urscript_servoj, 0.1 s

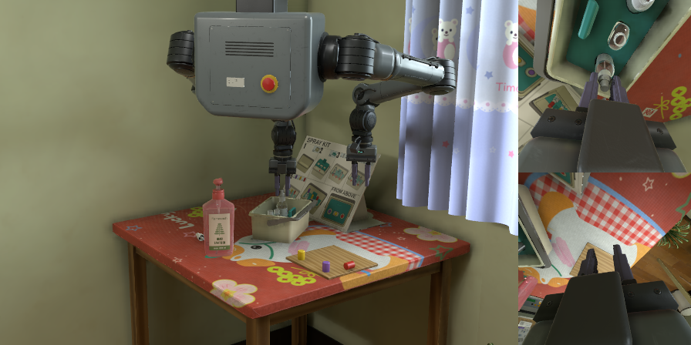R joints 77 37 -100 101 -74 -14 144, 440 -180 212, 0 0 -100, 15 -99 0, 29. L joints 68 19 -98 70 -69 -14 -24, 503 116 130, 0 0 -100, -28 96 0, 24. Torso joints 569. Base. Camera -1818 -705 815, 90 35 -24, 37 -93 0
servoj([1.3442, 0.6431, -1.7531, 1.7576, -1.2883, -0.2402, 2.5158]) # right
rq_move(175) # right
servoj([1.1874, 0.3252, -1.7137, 1.2142, -1.1969, -0.2475, -0.4207]) # left
rq_move(191) # left
set_torso([0.569])
set_base([0.000, 0.000, 0.0000])

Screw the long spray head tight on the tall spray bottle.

servoj([1.1873, 0.3252, -1.7141, 1.2144, -1.1963, -0.2474, -0.4221]) # left
rq_move(255) # left
set_base([0.000, 0.000, -0.0002])
